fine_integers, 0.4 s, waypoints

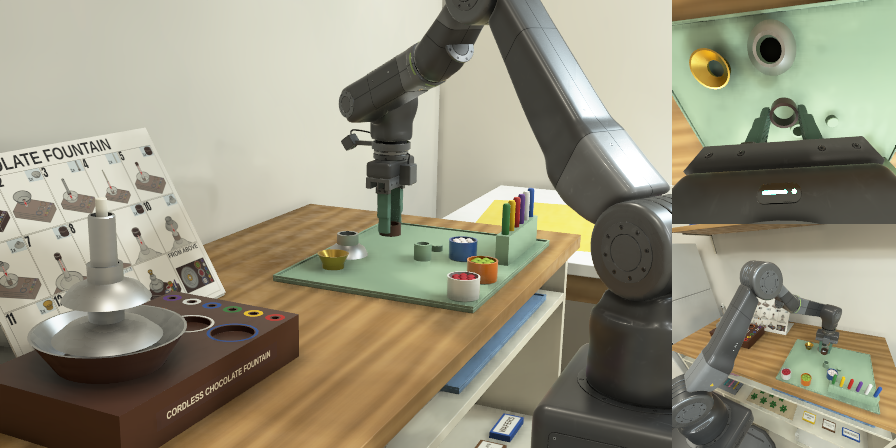R 576 -355 913, 0 0 -100, 0 -100 0, 39. Base. Camera -85 1093 1296, 46 -86 -23, -88 -47 0
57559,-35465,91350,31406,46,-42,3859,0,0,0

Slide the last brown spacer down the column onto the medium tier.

57913,-21699,98013,31431,56,-79,3273,4,8,-1
